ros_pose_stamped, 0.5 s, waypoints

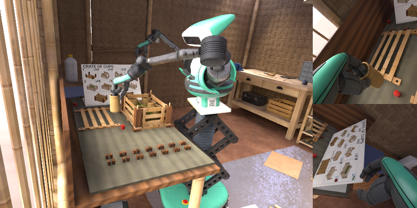R 388 -423 334, 0 0 -100, 100 1 0, 24, tips 15 27 124, 24 67 125, 6 66 126, -10 40 66, -21 39 60. L 532 177 198, 9 -2 -100, -93 34 -9, 1, tips 16 -42 124, 21 -58 123, 3 -59 128, -10 -40 66, -21 -39 59. Base. Camera 507 1180 512, -15 -93 -32, -99 14 8
right_pose: {position: {x: 0.3885, y: -0.4232, z: 0.3336}, orientation: {x: -0.705, y: -0.709, z: 0.000, w: 0.001}}
right_gripper: {position: 0.0240}
right_thumb: {thumb_x: 0.0148, thumb_y: 0.0274, thumb_z: 0.1245}
right_index: {index_x: 0.0237, index_y: 0.0665, index_z: 0.1255}
right_middle: {middle_x: 0.0060, middle_y: 0.0663, middle_z: 0.1255}
right_ring: {ring_x: -0.0099, ring_y: 0.0398, ring_z: 0.0664}
right_little: {little_x: -0.0215, little_y: 0.0389, little_z: 0.0598}
left_pose: {position: {x: 0.5325, y: 0.1773, z: 0.1978}, orientation: {x: -0.571, y: 0.819, z: -0.034, w: 0.030}}
left_gripper: {position: 0.0008}
left_thumb: {thumb_x: 0.0161, thumb_y: -0.0424, thumb_z: 0.1236}
left_index: {index_x: 0.0213, index_y: -0.0576, index_z: 0.1232}
left_middle: {middle_x: 0.0035, middle_y: -0.0589, middle_z: 0.1276}
left_ring: {ring_x: -0.0101, ring_y: -0.0398, ring_z: 0.0661}
left_little: {little_x: -0.0211, little_y: -0.0388, little_z: 0.0594}
base: {forward: 0.0000, left: 0.0000, turn_left: 0.000}

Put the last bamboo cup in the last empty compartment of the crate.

right_pose: {position: {x: 0.3884, y: -0.4231, z: 0.3338}, orientation: {x: -0.705, y: -0.709, z: 0.000, w: 0.000}}
right_gripper: {position: 0.0246}
right_thumb: {thumb_x: 0.0148, thumb_y: 0.0275, thumb_z: 0.1245}
right_middle: {middle_x: 0.0061, middle_y: 0.0663, middle_z: 0.1257}
right_ring: {ring_x: -0.0101, ring_y: 0.0399, ring_z: 0.0660}
right_little: {little_x: -0.0207, little_y: 0.0386, little_z: 0.0599}
left_pose: {position: {x: 0.4355, y: 0.0766, z: 0.2376}, orientation: {x: -0.527, y: 0.849, z: -0.035, w: 0.024}}
left_gripper: {position: 0.0000}
left_thumb: {thumb_x: 0.0166, thumb_y: -0.0596, thumb_z: 0.1160}
left_index: {index_x: 0.0210, index_y: -0.0487, index_z: 0.1197}
left_middle: {middle_x: 0.0039, middle_y: -0.0536, middle_z: 0.1262}
left_ring: {ring_x: -0.0102, ring_y: -0.0399, ring_z: 0.0665}
left_little: {little_x: -0.0207, little_y: -0.0388, little_z: 0.0595}
base: {forward: -0.0002, left: -0.0001, turn_left: -0.001}
